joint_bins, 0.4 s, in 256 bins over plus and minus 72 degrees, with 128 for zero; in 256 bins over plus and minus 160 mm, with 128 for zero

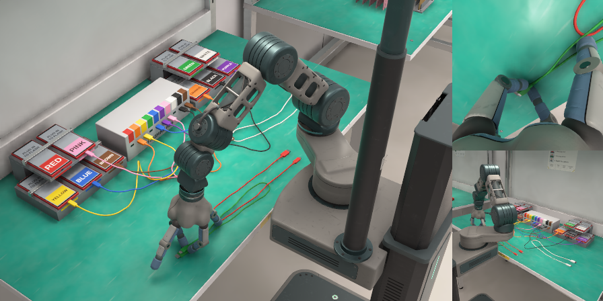R joints 39 -112 36 102 -2 35 -100, 310 316 19, 2 14 -99, -99 11 0, 5, tips 0 -11 156, 115 0 145, 0 13 157, -112 0 148. Torso joints 561. Base. Camera -368 1107 1201, 44 -63 -64, -82 -58 0

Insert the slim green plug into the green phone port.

131 128 119 132 127 133 130 0 128 128 128 123 128 131 128 128 128 135 128 132 128 128 128 128
